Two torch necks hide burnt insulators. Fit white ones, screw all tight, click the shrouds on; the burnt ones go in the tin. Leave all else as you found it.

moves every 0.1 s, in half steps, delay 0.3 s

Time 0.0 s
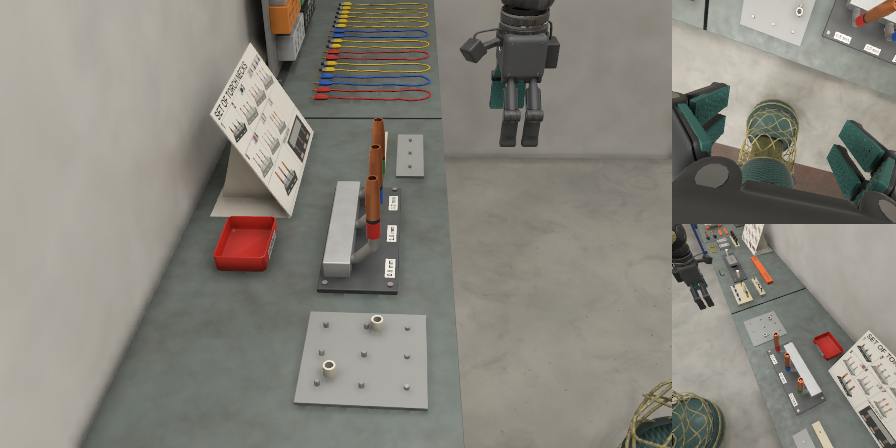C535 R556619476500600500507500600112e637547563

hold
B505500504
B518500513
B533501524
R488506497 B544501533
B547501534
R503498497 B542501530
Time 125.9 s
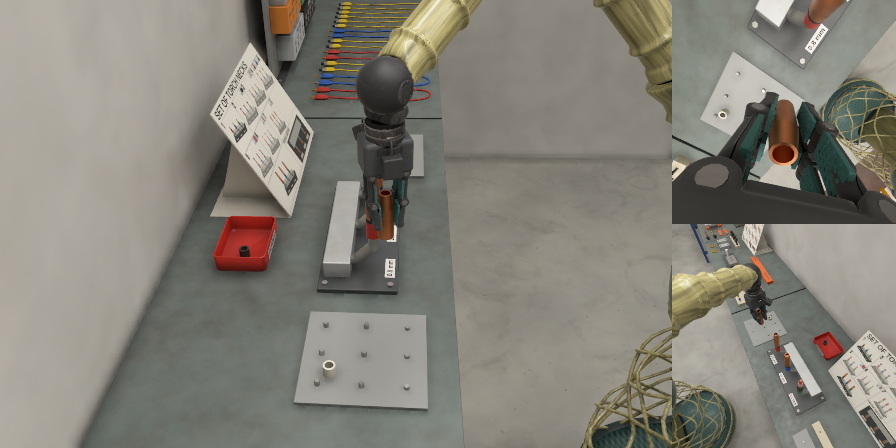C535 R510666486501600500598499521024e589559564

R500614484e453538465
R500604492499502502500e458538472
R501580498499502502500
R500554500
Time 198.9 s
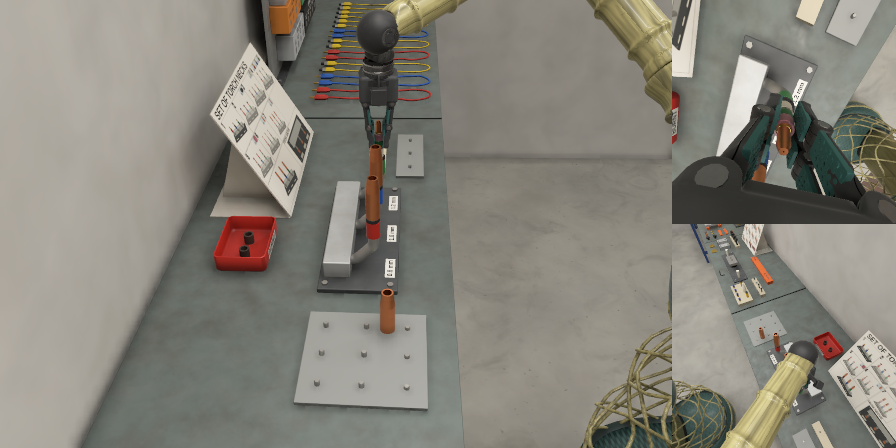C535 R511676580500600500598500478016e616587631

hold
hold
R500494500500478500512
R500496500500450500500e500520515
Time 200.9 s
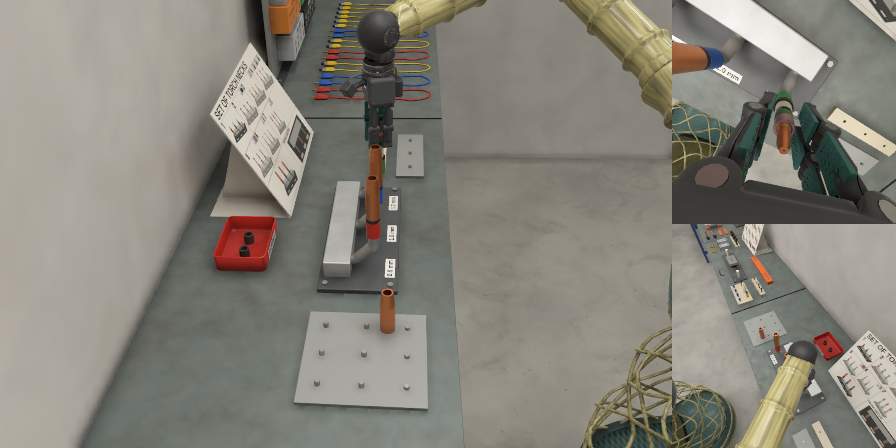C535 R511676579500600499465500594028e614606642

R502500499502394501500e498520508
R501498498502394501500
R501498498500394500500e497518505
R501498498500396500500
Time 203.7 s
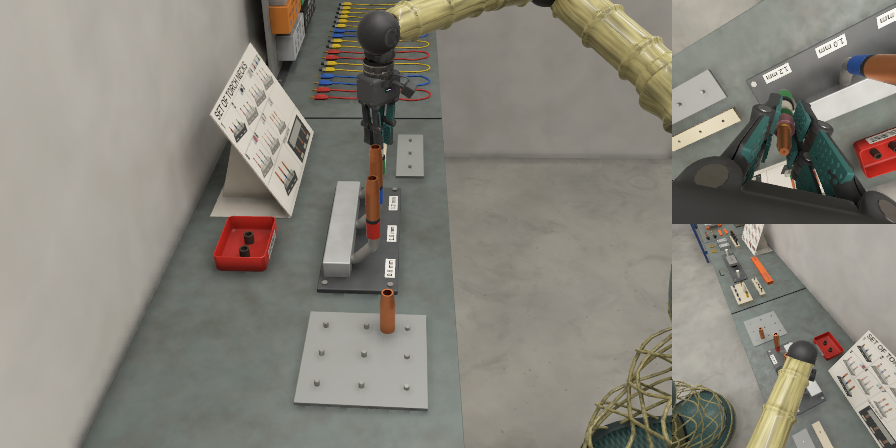C535 R511676579500600500415500448016e612614644

R501498498498606499500
R501498498498606499500e503486495
R500498500500608500500
R500498500500608500500e503484495
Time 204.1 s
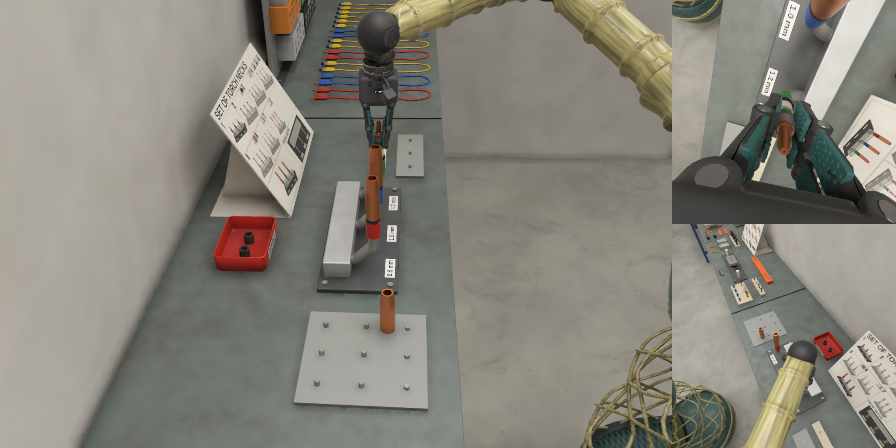C535 R511676579500600500403500524016e613610643

R500498500499606502500
R500498500498606501500e504482493
R500498500498606499500
R500498500500606500500e503478490
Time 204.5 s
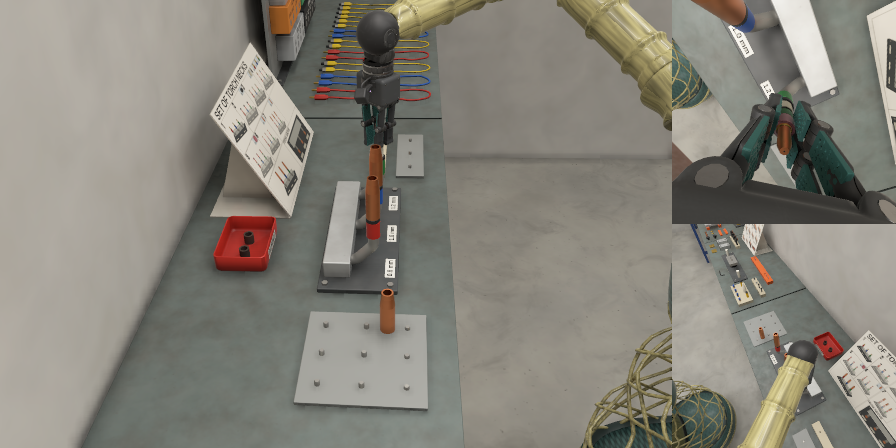C535 R511676579500600500449500586016e613606641

R498500499500608500500
R500500500498608499500e503476488
R500500500500606500500e503476488
R500500500500606500500
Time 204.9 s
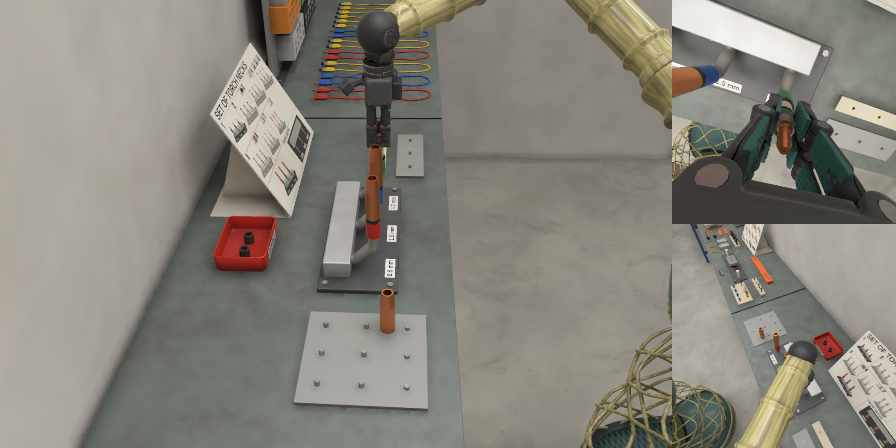C535 R511676579500600500526500597016e614601639

R500498500500606500500e504470485
R500498500500606500500
R500498500498608501500e505466481
R500498500500608500500e503466480
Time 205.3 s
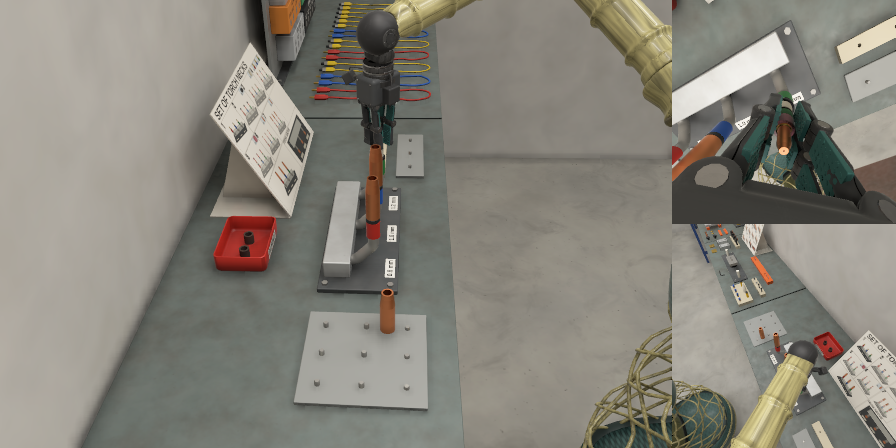C535 R511676579500600500587500549016e615595636

R500498500500608500500
R500498500500604500500e503458472
R500498500500570500500
R500498500500528500500
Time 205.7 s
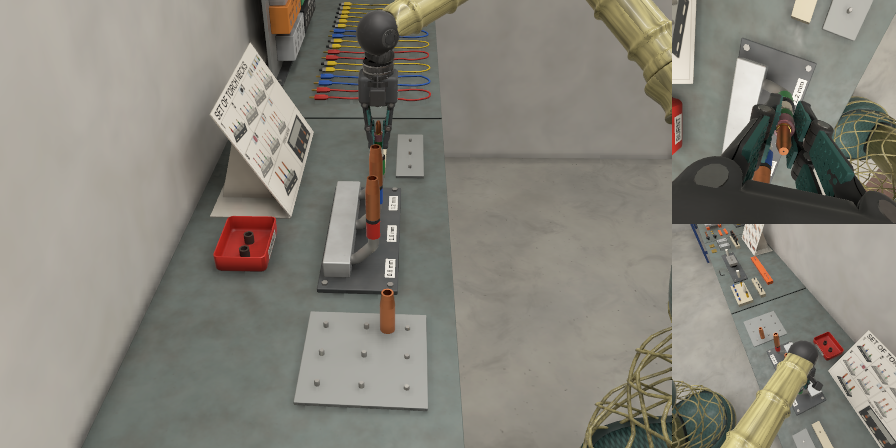C535 R511676579500600500596500472016e615587631

hold
hold
R500498500500478500512
R500498500500452500500e500522516
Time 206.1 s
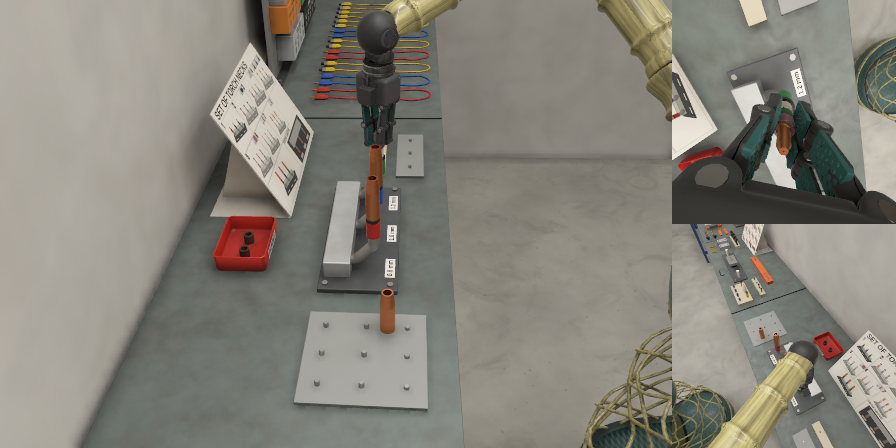C535 R511676579500600500576500435016e616584628

R500500500500424500500
R500500500500404500500e499540527
R501500498502394501500e497542528
R501500498502394501500
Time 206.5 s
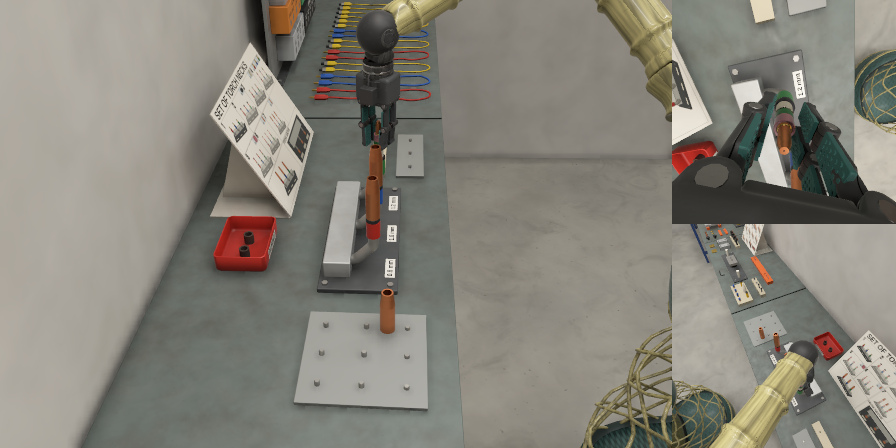C535 R511676580500600500586500449028e615586630

R501500498500394500500e497536520
R501500498500394500500
R500500500500394500500e497534518
R501498498502394501500
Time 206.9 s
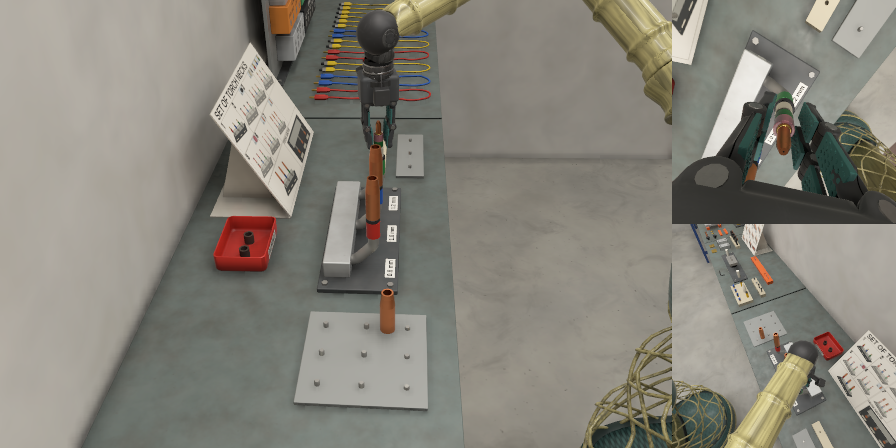C535 R511676580500600500595500531028e615595636

R501500498502394501500e496528514
R501500498502392501500
R501500498500392500500e497526512
R501498498500394500500
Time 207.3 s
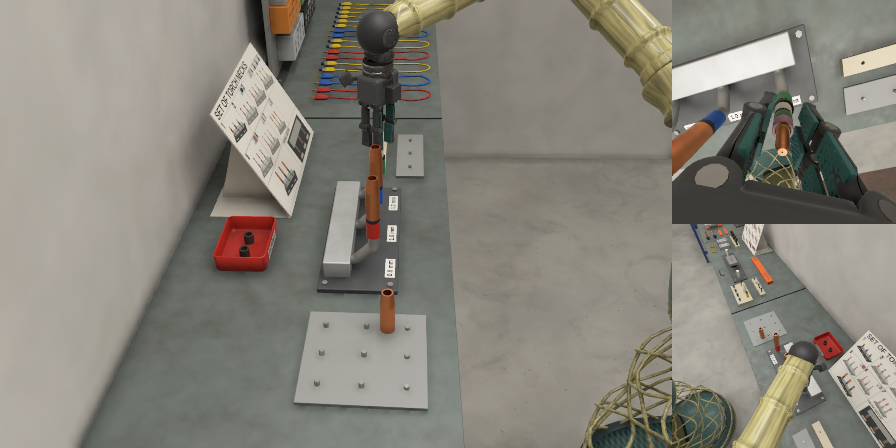C535 R511677580500600500545500589028e614602639

R501498498502394501500e497526512
R501498498502394501500
R501500498500394500500
R501500498500394500500e498520508
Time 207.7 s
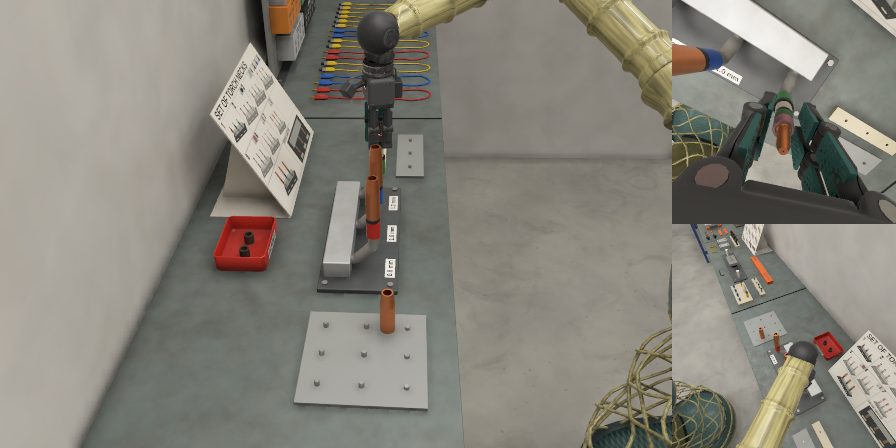C535 R511676580500600500467500594028e614607642

R502500499502394501500
R501500498502392501500e497518505
R501498498502394501500
R501498498500396500500e498516506
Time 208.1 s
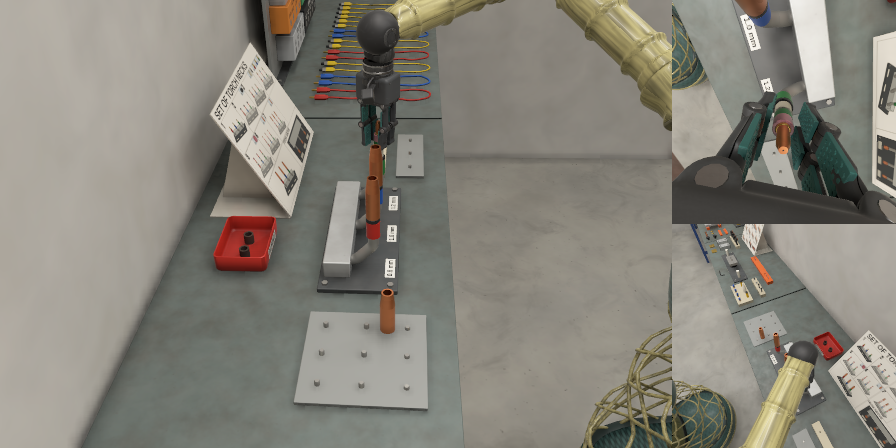C535 R511677579500600500410500543028e613611643

R501498498500398500500
R500500500502400501500e497516505
R500500500502398501500
R501500498500398500500
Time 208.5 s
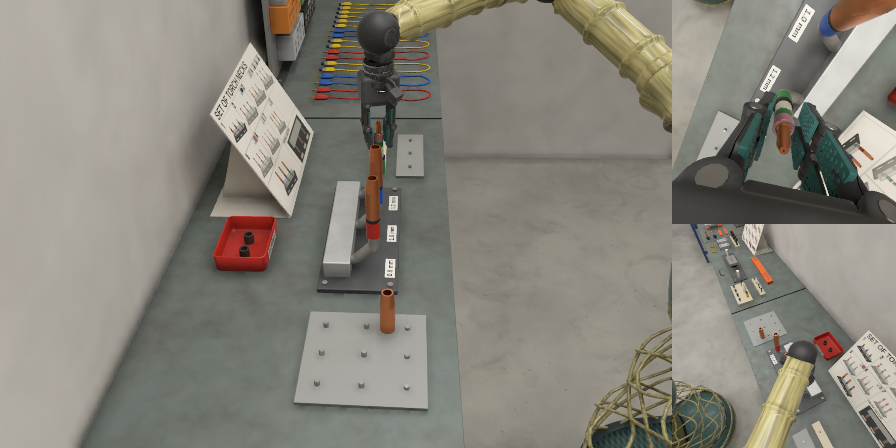C535 R511676579500600500406500466028e612614644

R502500499500398500500e499514504
R502498499502398501500
R501500498502398501500e500516506
R501500498500414500500
